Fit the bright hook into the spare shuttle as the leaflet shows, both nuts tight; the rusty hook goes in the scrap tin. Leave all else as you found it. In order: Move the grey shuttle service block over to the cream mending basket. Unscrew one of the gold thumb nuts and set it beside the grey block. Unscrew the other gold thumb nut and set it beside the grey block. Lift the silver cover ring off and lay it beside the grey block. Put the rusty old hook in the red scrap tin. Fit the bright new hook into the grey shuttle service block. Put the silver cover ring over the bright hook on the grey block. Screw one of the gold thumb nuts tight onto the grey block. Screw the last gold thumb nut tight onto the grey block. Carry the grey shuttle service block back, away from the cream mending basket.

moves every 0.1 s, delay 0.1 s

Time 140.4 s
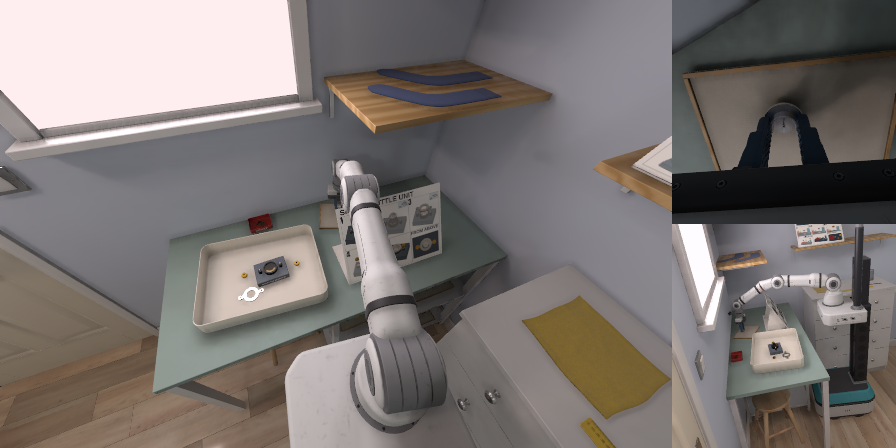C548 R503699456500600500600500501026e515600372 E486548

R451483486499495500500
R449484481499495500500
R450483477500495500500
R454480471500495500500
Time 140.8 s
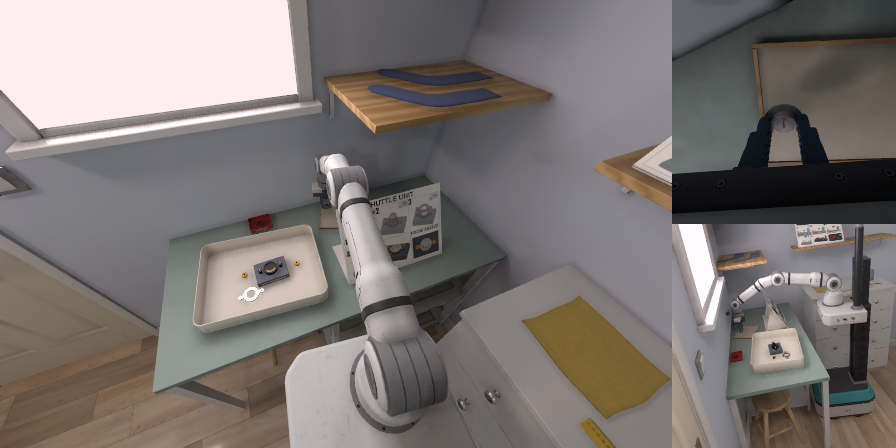C548 R483691449500600500600500508026e503589367 E486548

R457478467500494500500
R462478463499494500500
R465479459499495501500
R468484455499495501500
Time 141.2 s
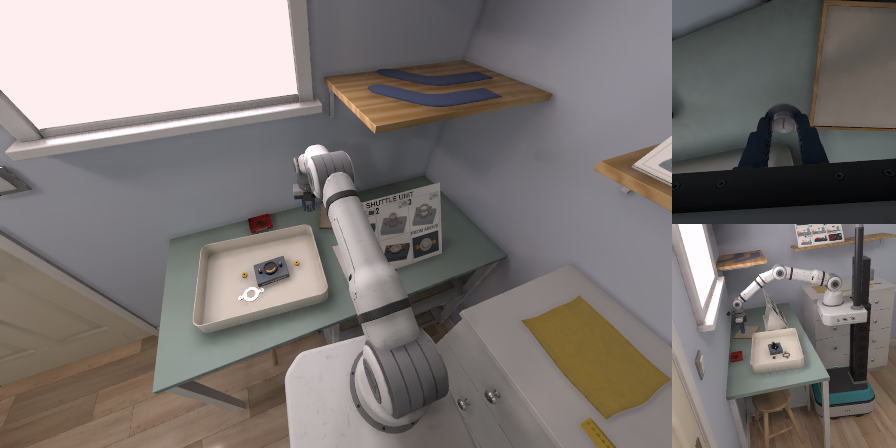C548 R468683438501600500599499515026e496578362 E486548

R470489452500495500500
R474496449500494500500
R476500448500495500500
R478503447499495500500
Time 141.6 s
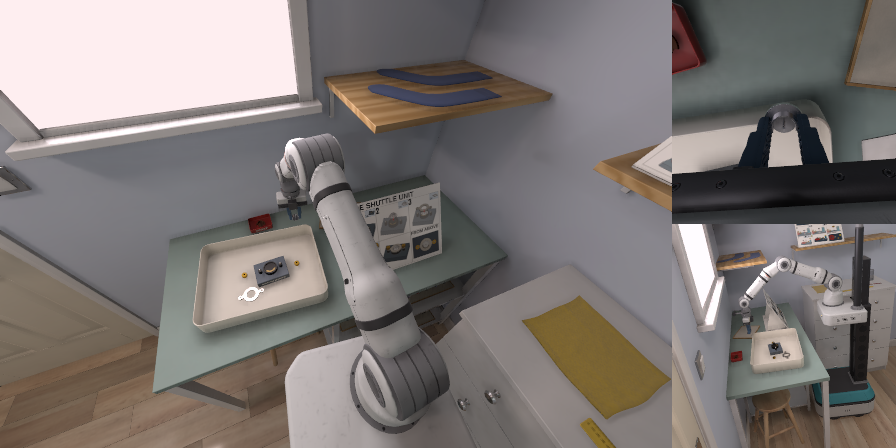C548 R455679416500600500597500524026e489561350 E486548

R479504447499495500500
R479505446499495500500
R479505446500495500500
R479505446500495500500
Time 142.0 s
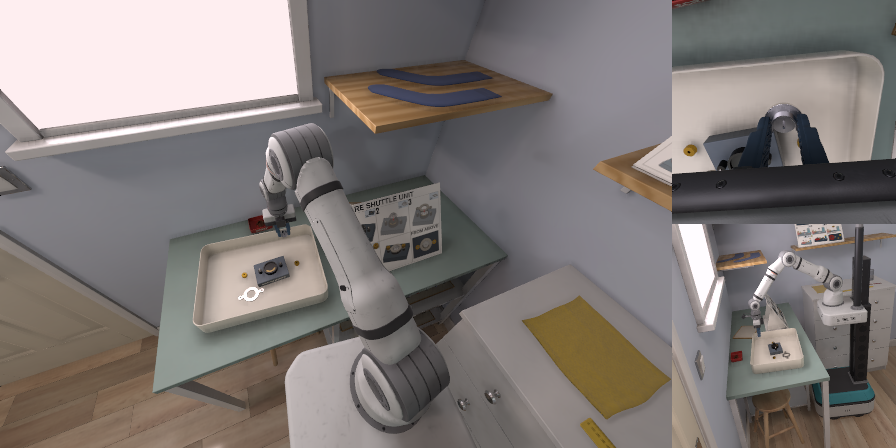C548 R447680397500600500596500529026e484555343 E486548

R480507448500495500500
R482510454499495500500
R485514463499495500500
R491516478499496500500
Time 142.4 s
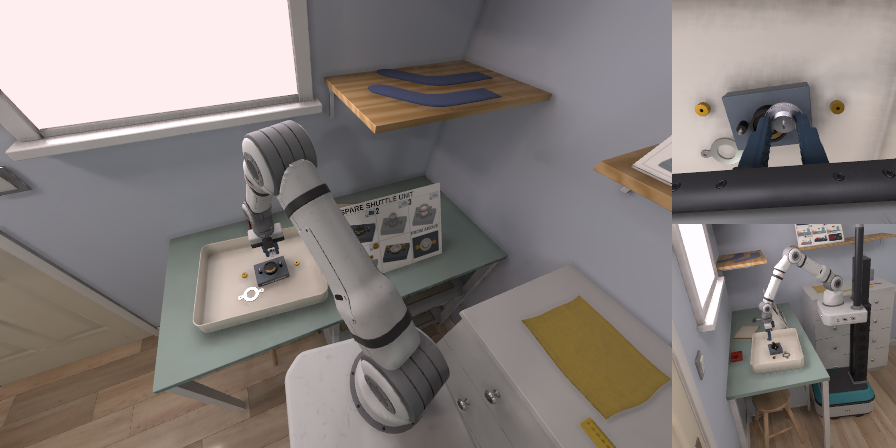C548 R440683377500600500593500536026e477550334 E486548

R497516491
R500510498500499500500
hold
hold
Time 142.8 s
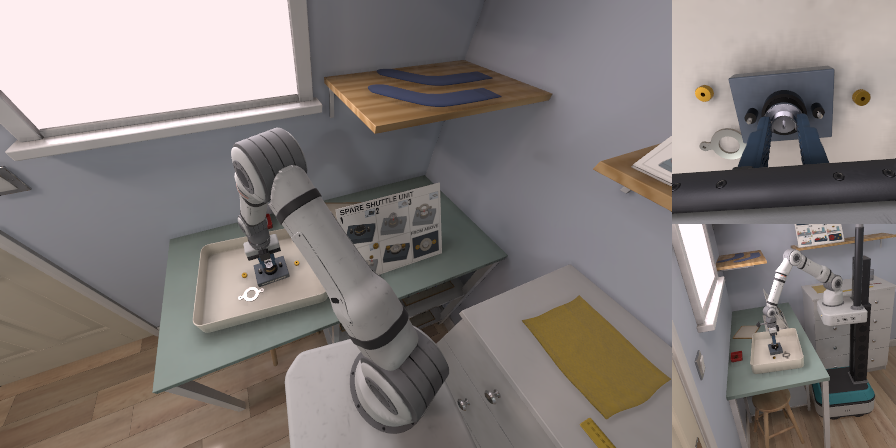C548 R437689371500600499592500539026e474553333 E486548

hold
hold
R500501500
R501502499
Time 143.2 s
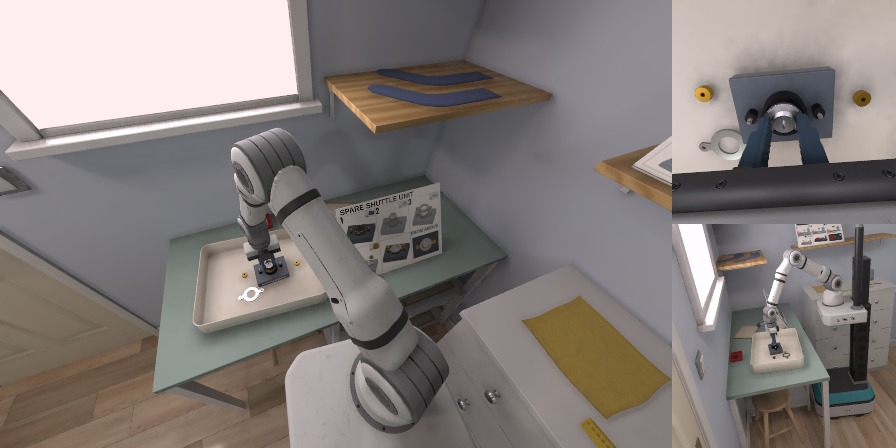C548 R437689371500600500592500540026e474553333 E486548

R501504499
R500505500
R500505500
R500505500
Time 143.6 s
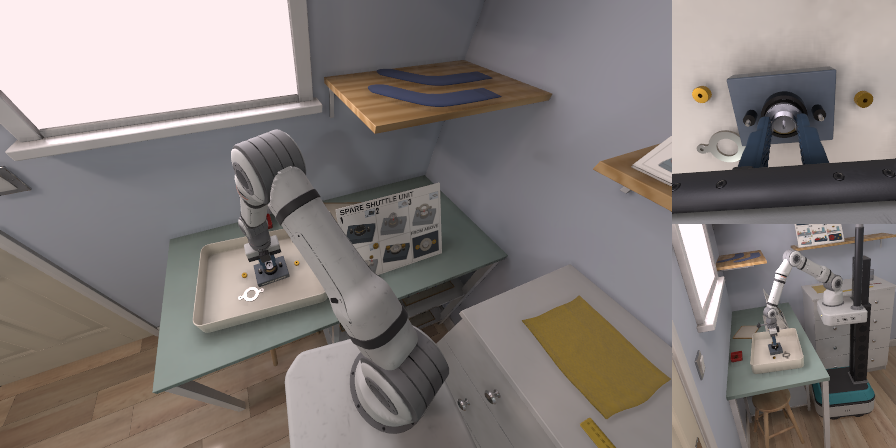C548 R437691371500600500592500540026e473554333 E486548

R500504500
R500504500
R500504500
R500505500
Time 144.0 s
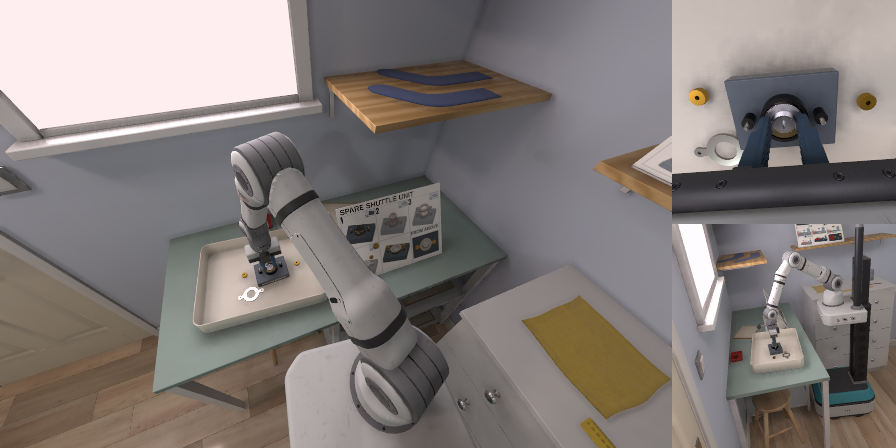C548 R438693371500600499592500540026e473555334 E486548

R500504500
hold
R500500500
hold
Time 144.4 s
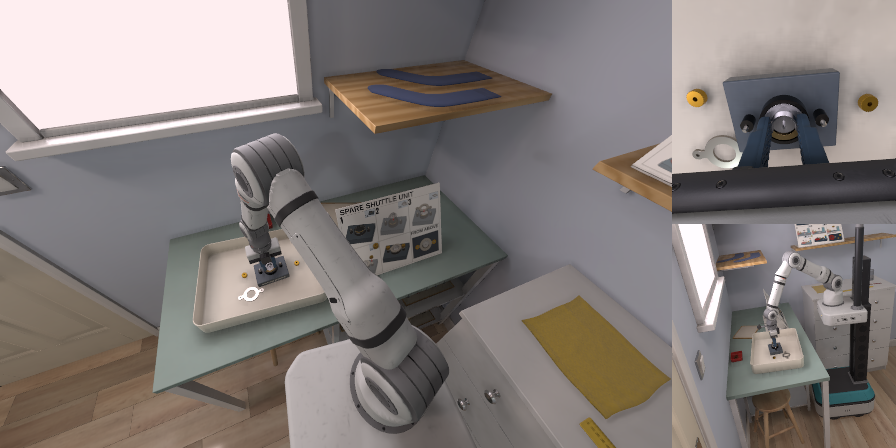C548 R437694371500600500592500540026e472556335 E486548

hold
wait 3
R500500500500500501510
R500500500500500501508
hold
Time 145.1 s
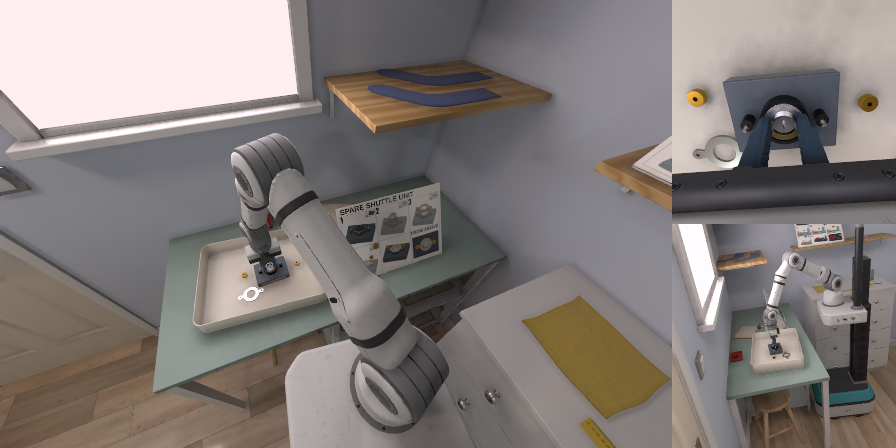C548 R437694371500600500592500540026e472556334 E486548

hold
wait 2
R500498500
R501492499
R499487498500495500534
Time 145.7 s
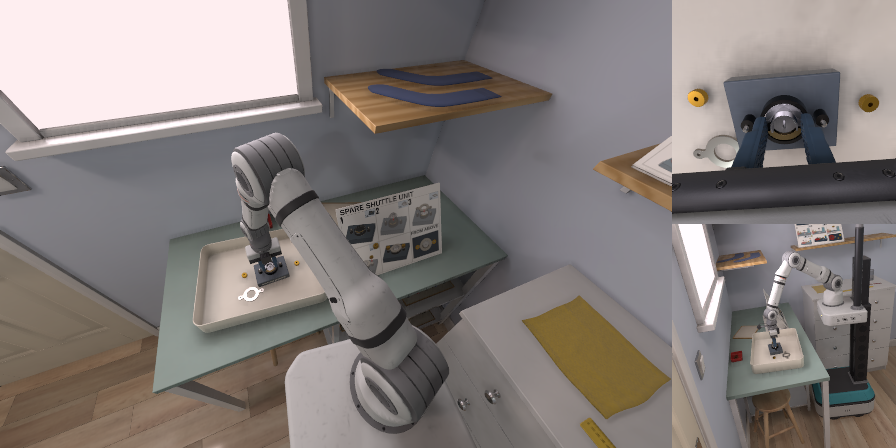C548 R437693371500600500592501540034e472556334 E486548

R497484495501485500500
R492487488501472500500
R485492478500461500500
R480498469500455500500
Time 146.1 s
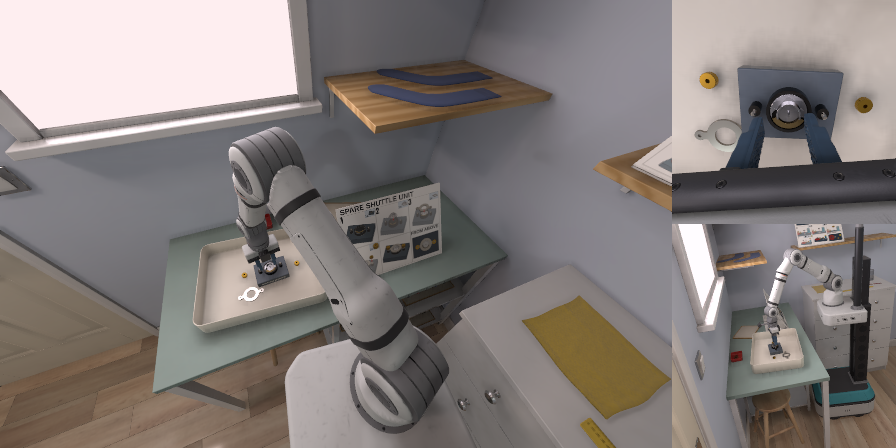C548 R436688369499600500582500557045e473551331 E486548

R477500465501452500500
R478502466501452500500
R479504469500452500500
R483510475500454500500
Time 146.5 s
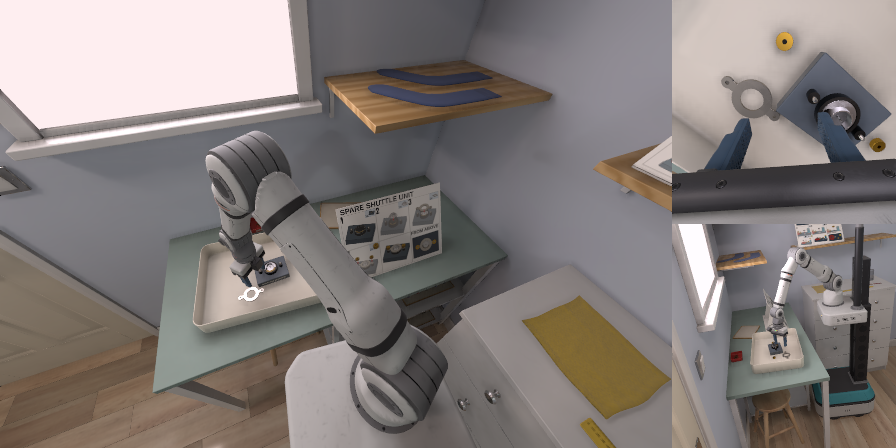C548 R428688356499600501531499595068e468550324 E486548

R488516484500457500500
R494519492500465500500
R498517497500475500500
R500511499500486500500
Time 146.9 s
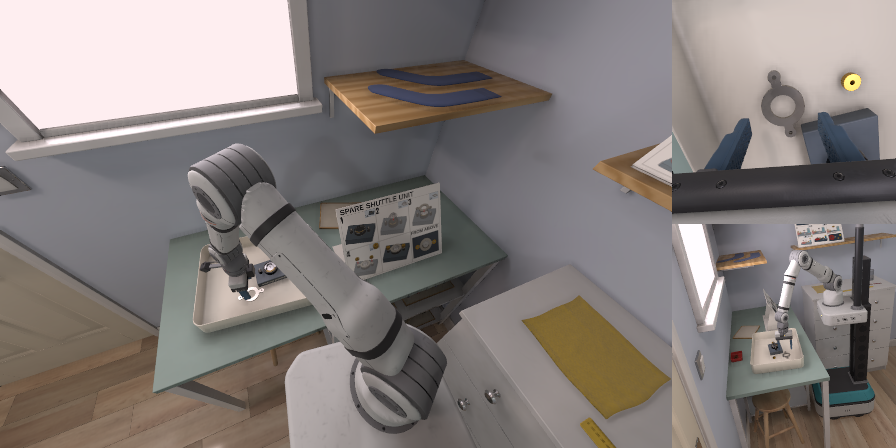C548 R423693348500600500473500596068e462554321 E486548

R501505500500494500500
R500501500
hold
R500500500
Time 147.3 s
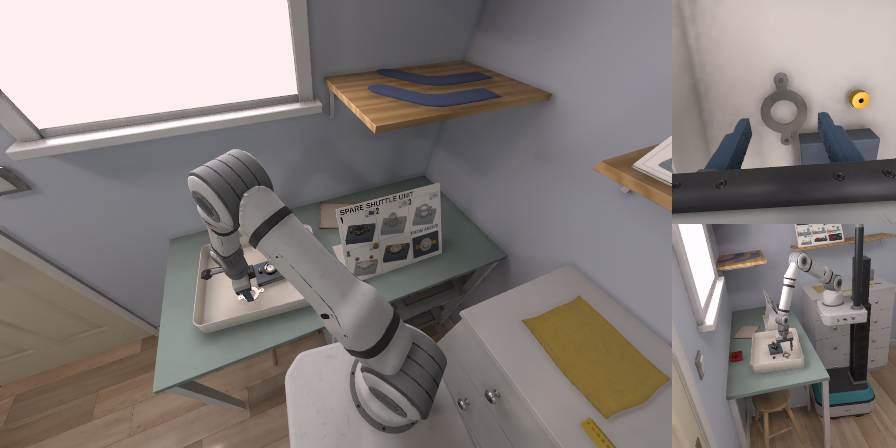C548 R423696348500600500461500592068e461556322 E486548

R500501500
R500506500
R500512500
R499514500
R499513500
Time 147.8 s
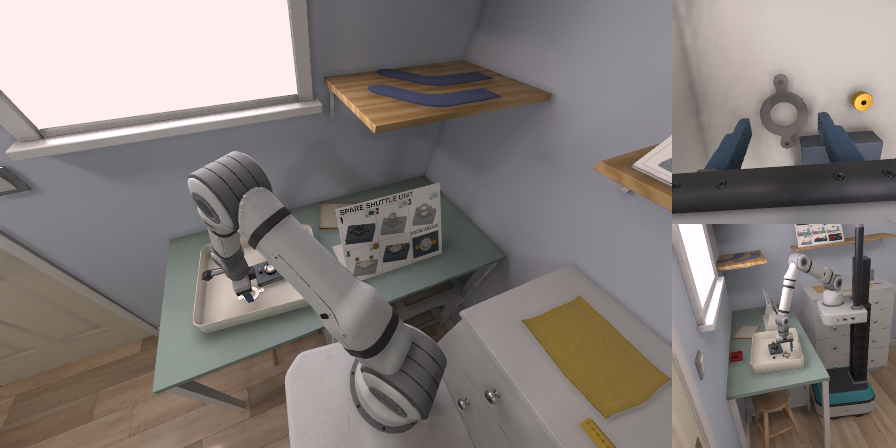C548 R423699348500600500461500592068e460558322 E486548

R500510500
R500509500
R500506500
hold
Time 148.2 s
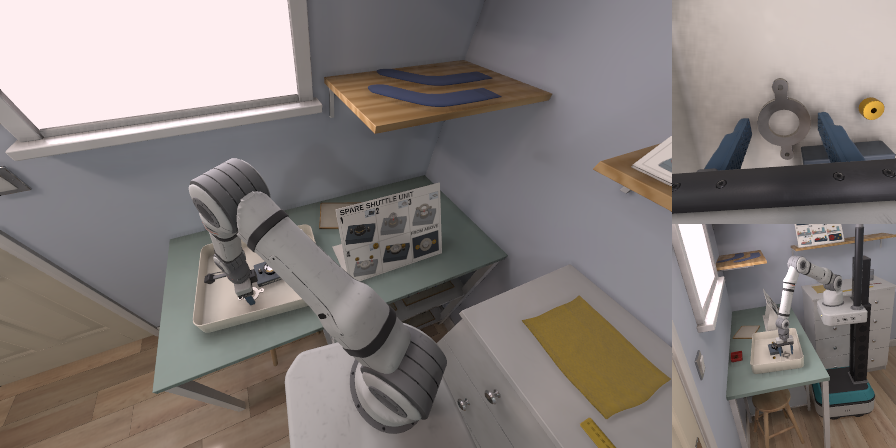C548 R422704348500600500461500592068e458562324 E486548

hold
R500500500500500500480
R500500500
hold
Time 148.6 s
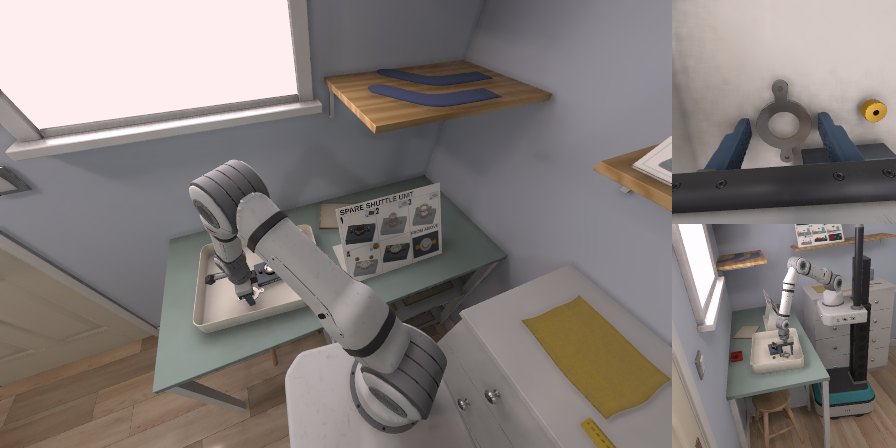C548 R422704348500600500461500592068e458562324 E486548

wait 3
R500500500500500500492
hold
hold
R500497500
R500493500
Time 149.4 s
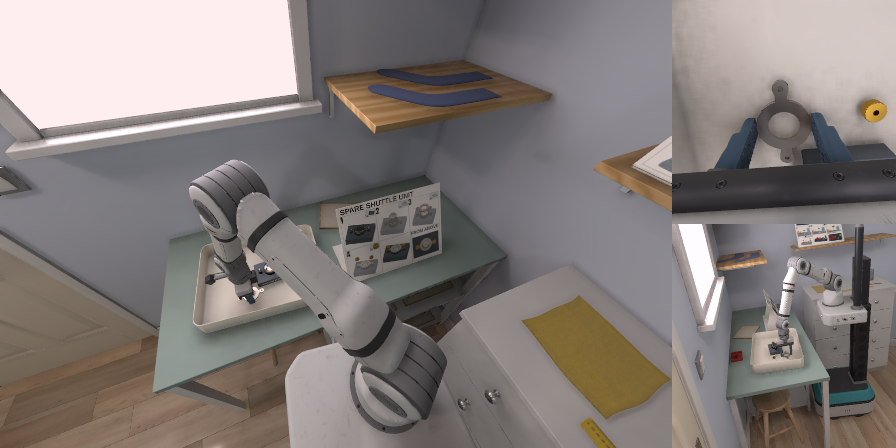C548 R422704348500600500461500592055e458562324 E486548

R500484500
R501476501
R506465508
R513462517
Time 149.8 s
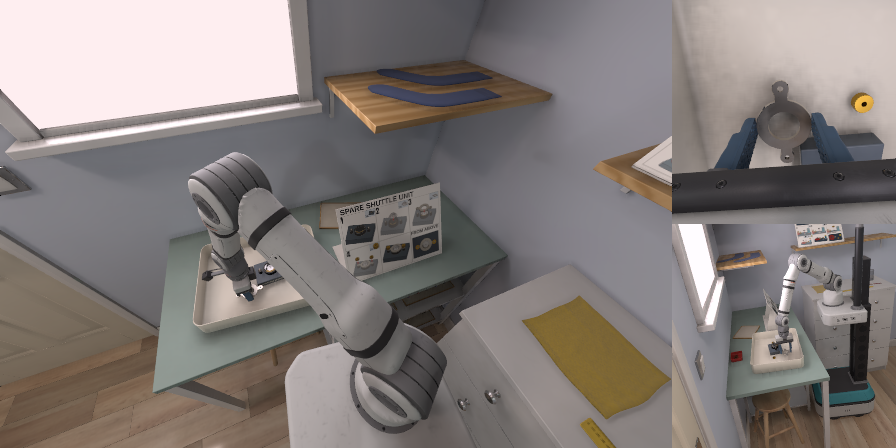C548 R423697348500600500461500592055e460558322 E486548

R521472531
R527487540500499500500
R529497543
R526500538
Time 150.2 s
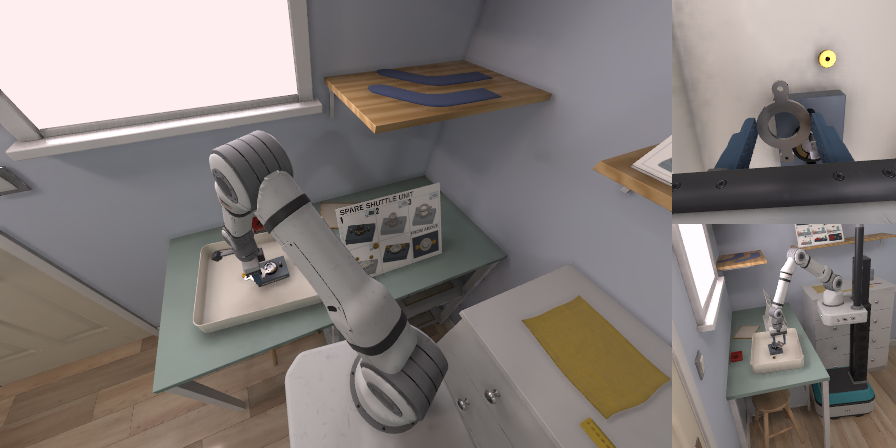C548 R431688361499600500460500592055e469551326 E486548

R518504525
R509507514
R503506506
hold
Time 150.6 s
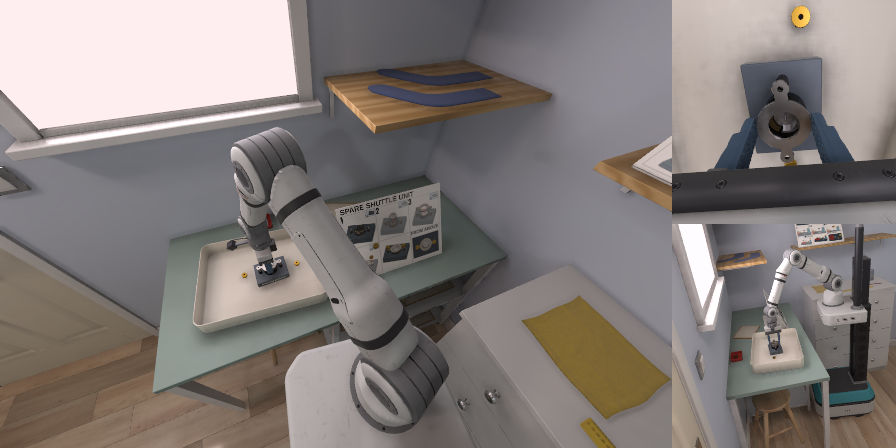C548 R438690371500600500460500592055e474552333 E486548

hold
R500499499
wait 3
R500501500
R500504499
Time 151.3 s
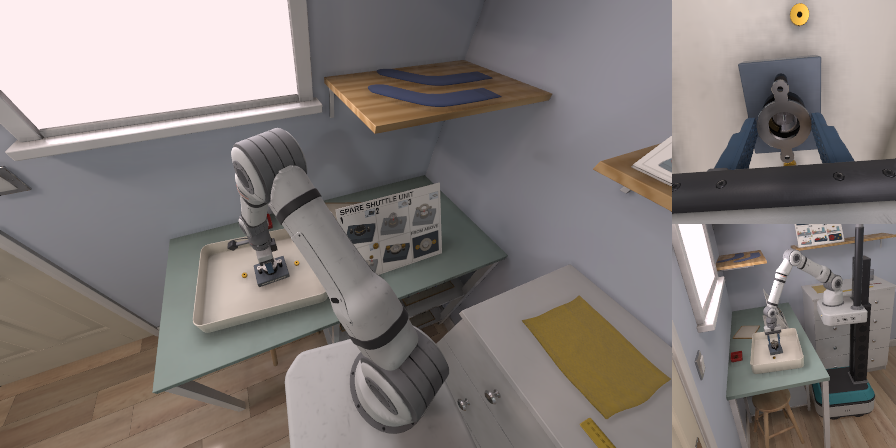C548 R438690371500600500460500592055e474553333 E486548

R500505499
R500505500
R500505500
R500506500
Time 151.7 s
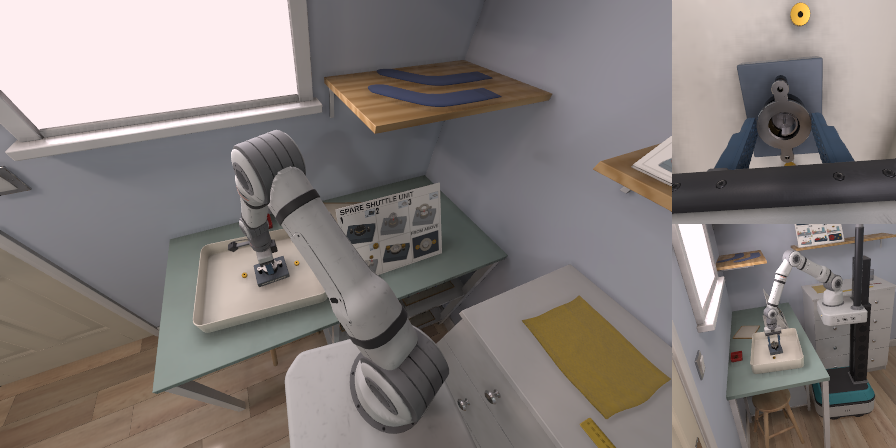C548 R437692371499600500460500592055e473554334 E486548

R500506500
R500505500
hold
R500499500
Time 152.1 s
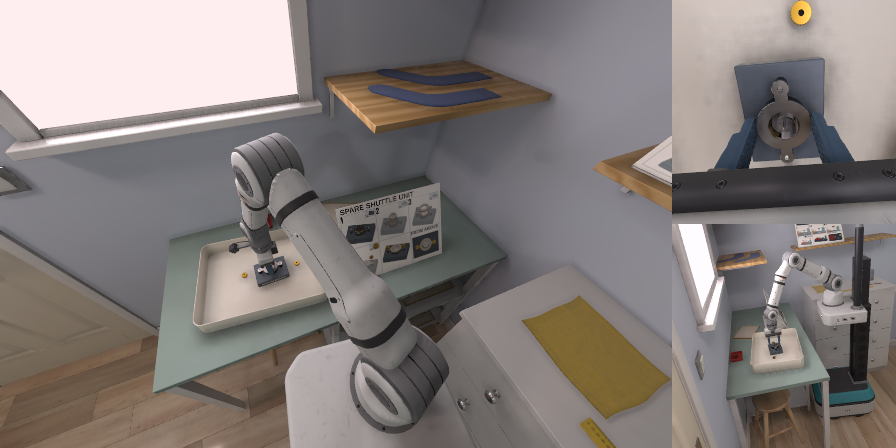C548 R437694371500600500460500592055e472556334 E486548

hold
hold
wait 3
R500500500500501500511
hold
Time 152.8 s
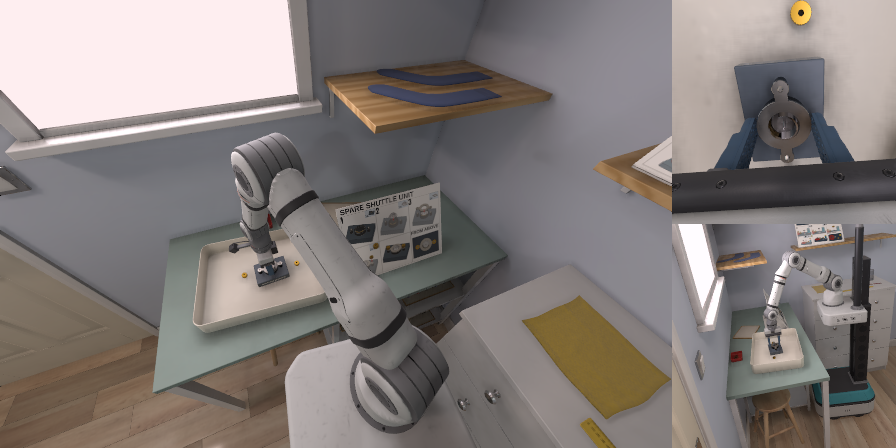C548 R437693371500600500460500592055e472555334 E486548

hold
hold
R500499500
R501495499
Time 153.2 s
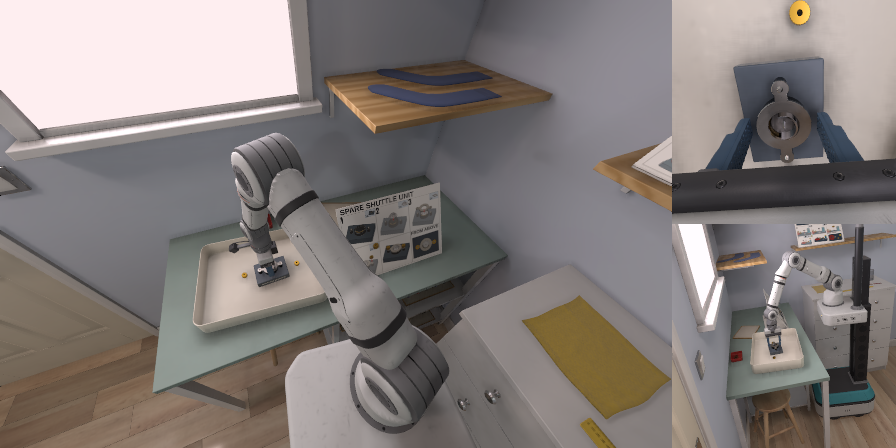C548 R437694371500600500461500592066e472556334 E486548

R500489499500500500468
R497483499
R492481499500501500500
R476486496500503500500
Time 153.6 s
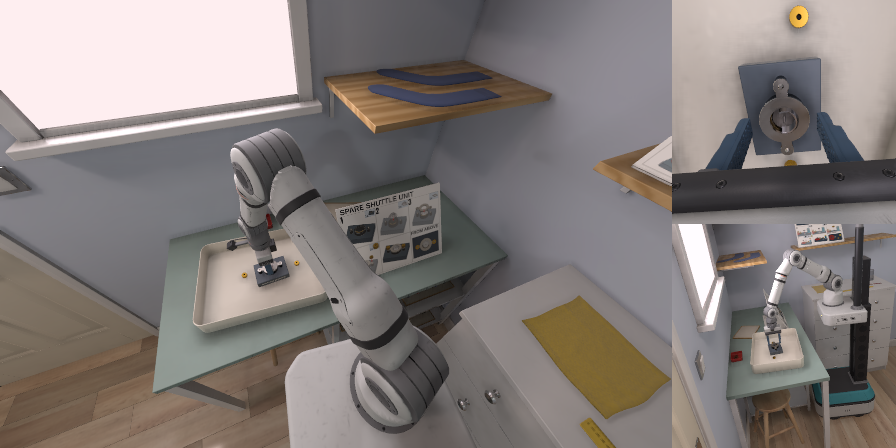C548 R437689371500600500461500592062e473553333 E486548

R461493494500505499500
R450500492500505499500
R451504493500505500500
R462513494500504501500
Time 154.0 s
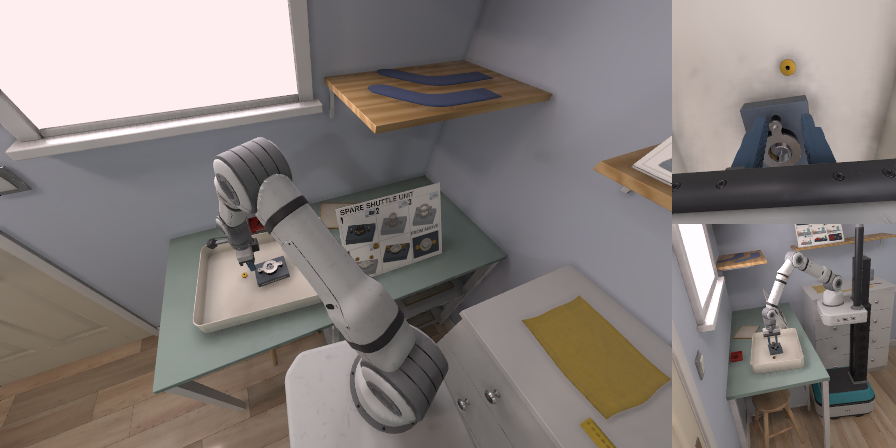C548 R419687368501600500468500595034e465557328 E486548

R475521497500504500500
R488522498500503500500
R496516500
R500508500500501501500
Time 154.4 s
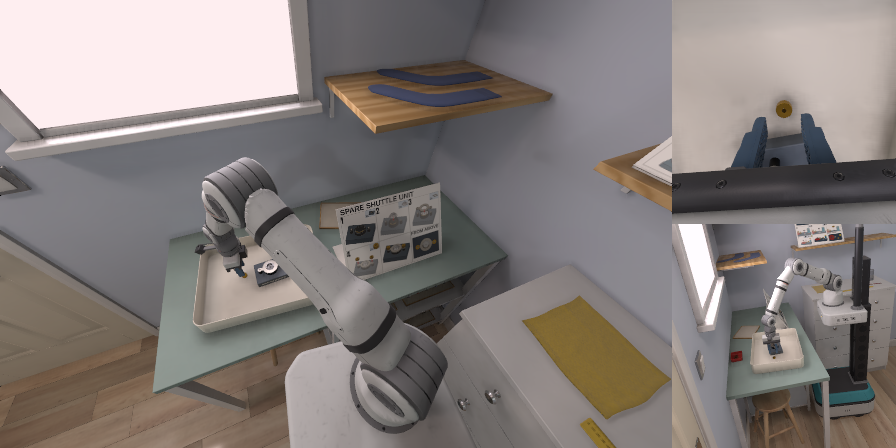C548 R412694367501600500471500596034e461564328 E486548

hold
hold
hold
hold
R500505500500500500496
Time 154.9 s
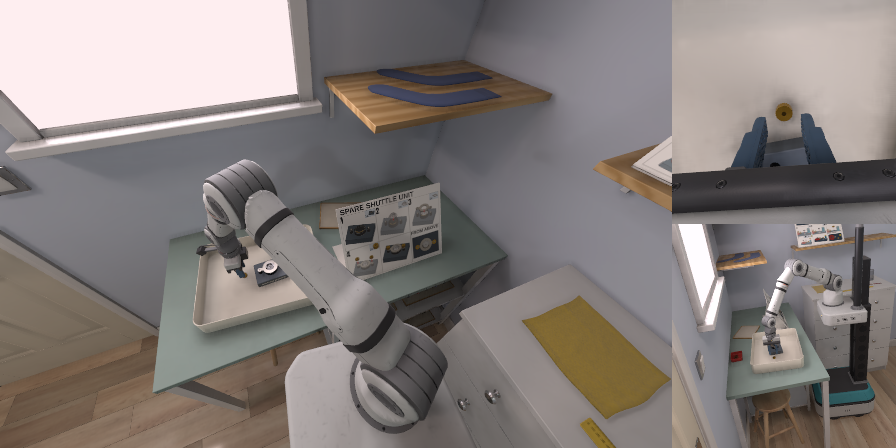C548 R412695367500600500472500596034e460565329 E486548

R500511500
R500514500
R499512500
R500510500
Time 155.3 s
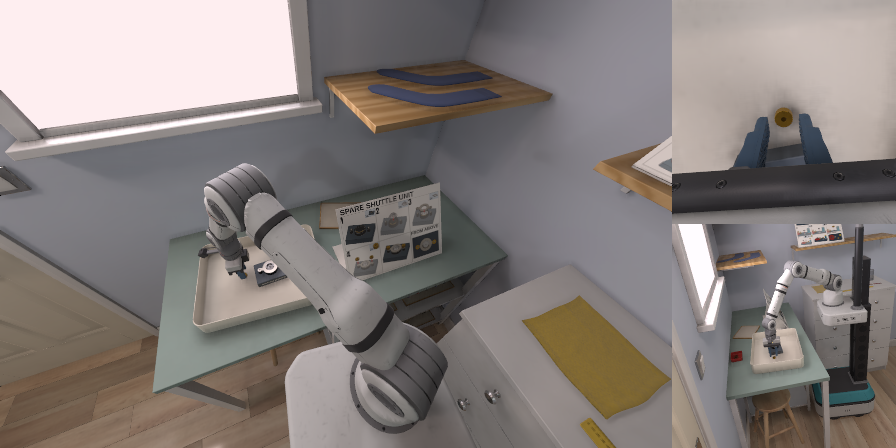C548 R412699367500600500472500596030e459568330 E486548

R500508500
R500504500
hold
hold
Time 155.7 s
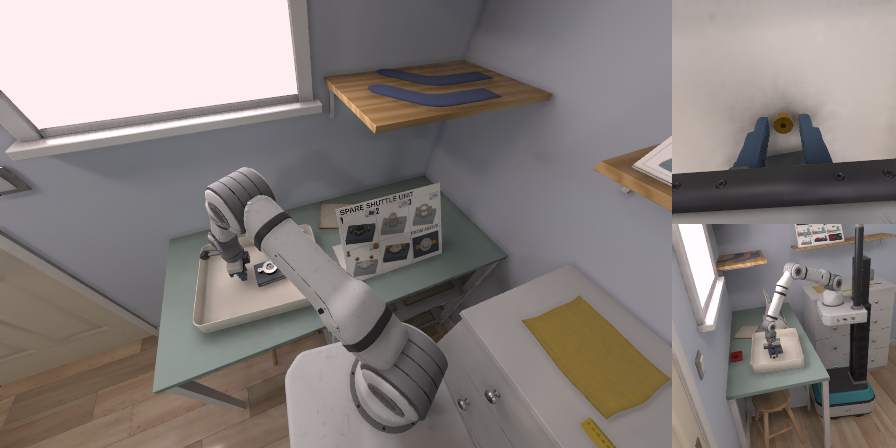C548 R412702367500600500472500596030e458570331 E486548

R500500500500499500482
hold
hold
hold
hold
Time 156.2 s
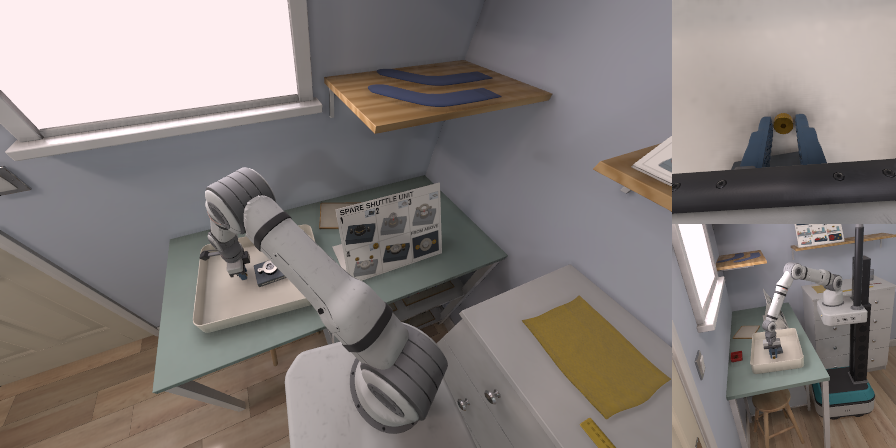C548 R412702367500600500471500596019e458570331 E486548

hold
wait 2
R500497499
R500493499500499500500
R500488500500491500500
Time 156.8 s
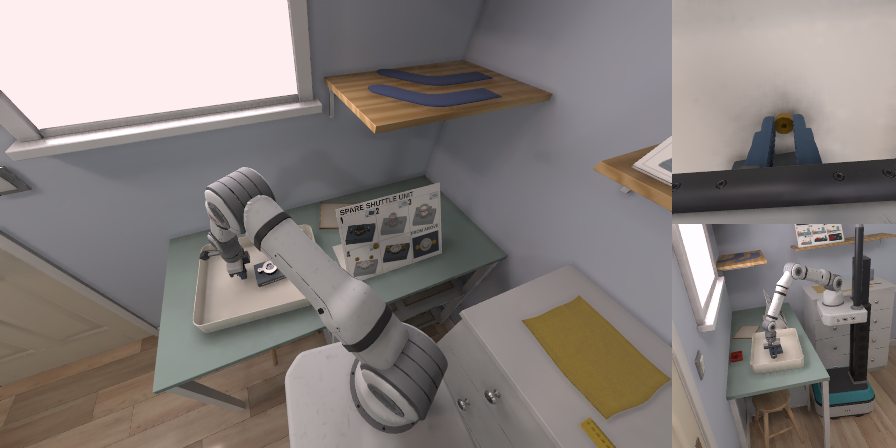C548 R412702367500600500471500596018e458570330 E486548

R501482500500480500500
R501474500500467500500
R502468500500457500500
R506469500500452500500
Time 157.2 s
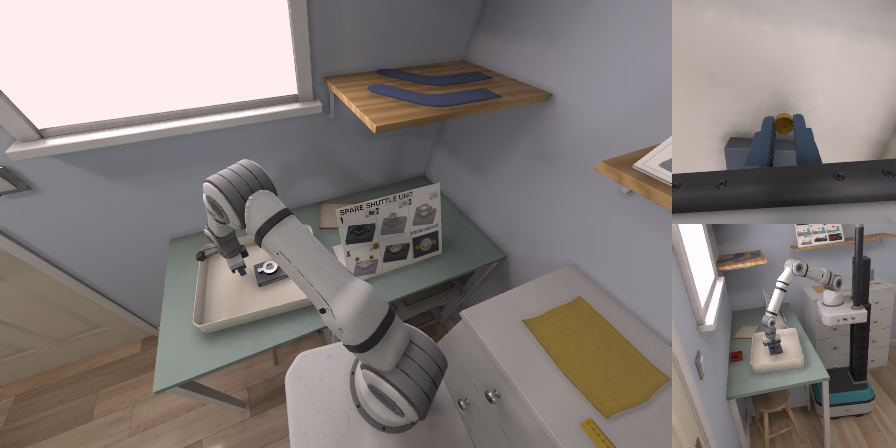C548 R412693367500600500442500581018e460565329 E486548

R514476499500451500500
R524486500500451500500
R531494500500451500500
R533499500500454500500
